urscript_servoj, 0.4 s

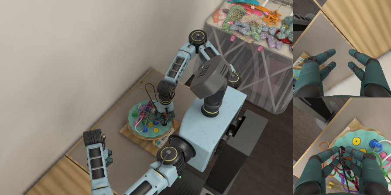R joints 99 36 -108 134 -89 71 -129, 282 -60 175, -8 7 -99, 71 71 0, 14, tips 19 -15 131, 19 15 131, -19 15 131, -19 -15 131. L joints 76 88 -74 128 -89 92 87, 363 338 230, 0 0 -100, 68 73 0, 30, tips 18 23 131, 19 -23 131, -19 -23 131, -19 23 131. Torso joints 754. Base. Camera -99 628 1360, 36 -50 -79, -81 -59 0
servoj([1.7296, 0.6198, -1.8844, 2.3325, -1.5568, 1.2374, -2.2455]) # right
rq_move(224) # right
set_thumb([0.019, -0.015, 0.131]) # right
set_index([0.019, 0.015, 0.131]) # right
set_middle([-0.019, 0.015, 0.131]) # right
set_ring([-0.019, -0.015, 0.131]) # right
servoj([1.3243, 1.5330, -1.2883, 2.2269, -1.5568, 1.6041, 1.5141]) # left
rq_move(187) # left
set_thumb([0.018, 0.023, 0.131]) # left
set_index([0.019, -0.023, 0.131]) # left
set_middle([-0.019, -0.023, 0.131]) # left
set_ring([-0.019, 0.023, 0.131]) # left
set_torso([0.754])
set_base([0.000, 0.000, 0.0000])

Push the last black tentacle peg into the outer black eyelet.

servoj([1.7111, 0.6730, -1.8740, 2.3141, -1.5104, 1.2170, -2.3639]) # right
rq_move(223) # right
set_index([0.019, 0.016, 0.131]) # right
set_middle([-0.019, 0.015, 0.132]) # right
servoj([1.3243, 1.5317, -1.2883, 2.2266, -1.5575, 1.6052, 1.5150]) # left
set_base([0.000, 0.000, 0.0002])
